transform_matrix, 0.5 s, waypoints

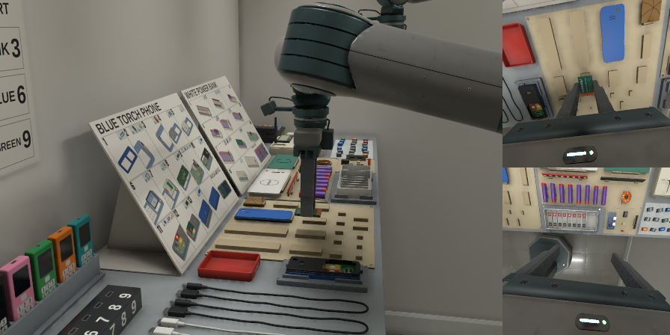R 451 -435 234, 0 0 -100, 0 -100 0, 128. L 566 6 62, 1 0 -100, 10 -99 0, 33. Base. Camera 357 997 412, 30 -92 -26, -95 -31 -1
right matrix: 1.000 0.000 -0.002 0.451 0.000 -1.000 0.003 -0.435 -0.002 -0.003 -1.000 0.234; gripper: 0.128
left matrix: 0.994 0.104 0.012 0.566 0.105 -0.995 -0.003 0.006 0.012 0.004 -1.000 0.062; gripper: 0.033
base: 0.000 0.000 0.000

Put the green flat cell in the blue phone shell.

left matrix: 0.995 0.105 0.001 0.499 0.105 -0.995 0.002 0.130 0.001 -0.002 -1.000 0.060; gripper: 0.031
